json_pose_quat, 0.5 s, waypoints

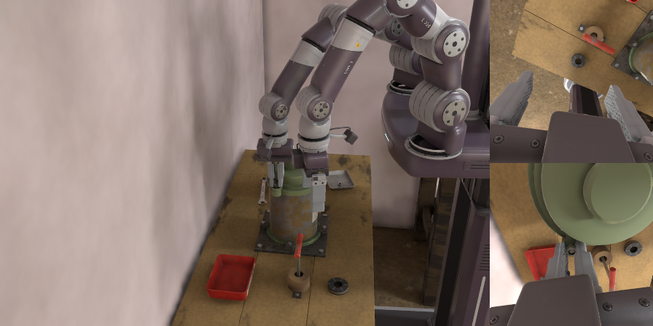R 446 93 969, -1 0 -100, -100 3 1, 13. L 346 320 1073, -1 0 -100, 21 -98 0, 94. Base. Camera 355 1351 1728, 12 -87 -48, -99 -11 -5
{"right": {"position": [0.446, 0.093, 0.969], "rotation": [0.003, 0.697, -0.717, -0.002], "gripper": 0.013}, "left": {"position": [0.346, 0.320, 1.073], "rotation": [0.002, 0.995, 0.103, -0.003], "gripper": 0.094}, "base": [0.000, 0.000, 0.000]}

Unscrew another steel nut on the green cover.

{"right": {"position": [0.445, 0.093, 0.969], "rotation": [0.001, 0.950, -0.313, -0.002], "gripper": 0.000}}
